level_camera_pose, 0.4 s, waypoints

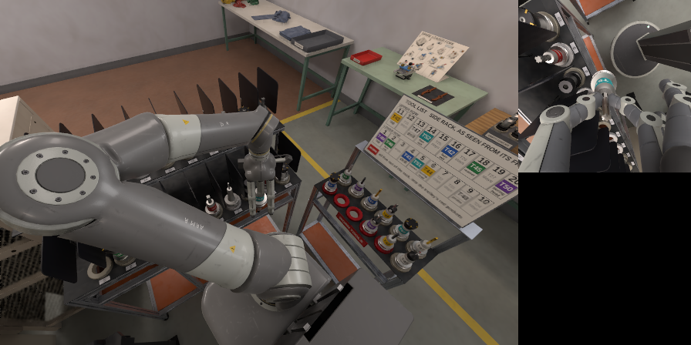R 1 625 422, 0 100 1, 8 1 -100, 5, tips 0 -14 175, 30 95 176, 0 14 178, -30 100 175. Base. Head -40 52. Camera 1842, 0 79 62, 100 0 0
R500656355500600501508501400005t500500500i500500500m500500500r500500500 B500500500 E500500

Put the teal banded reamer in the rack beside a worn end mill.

R464655335500600500535500406000t500523488m500463479
